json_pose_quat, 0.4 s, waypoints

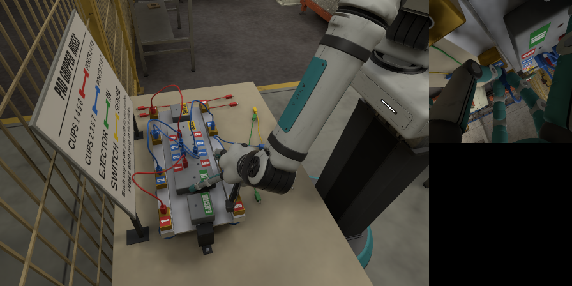R 557 88 113, 13 -71 -70, 13 -68 72, 12, tips 0 -11 144, 112 -36 130, 11 11 147, -11 11 147, -113 -36 129. Base. Camera 696 521 668, -16 -67 -73, -97 22 1
{"arm": {"position": [0.557, 0.088, 0.113], "rotation": [0.389, 0.917, 0.084, 0.033], "gripper": 0.012, "thumb": [0.000, -0.011, 0.144], "index": [0.112, -0.036, 0.130], "middle": [0.011, 0.011, 0.147], "ring": [-0.011, 0.011, 0.147], "little": [-0.113, -0.036, 0.129]}, "base": [0.000, 0.000, 0.000]}

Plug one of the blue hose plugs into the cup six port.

{"arm": {"position": [0.556, 0.087, 0.110], "rotation": [0.387, 0.918, 0.084, 0.031], "gripper": 0.000, "thumb": [0.000, -0.014, 0.147], "index": [0.113, -0.036, 0.129], "middle": [0.002, 0.010, 0.144], "ring": [-0.002, 0.010, 0.144], "little": [-0.112, -0.036, 0.130]}, "base": [0.000, 0.001, 0.000]}
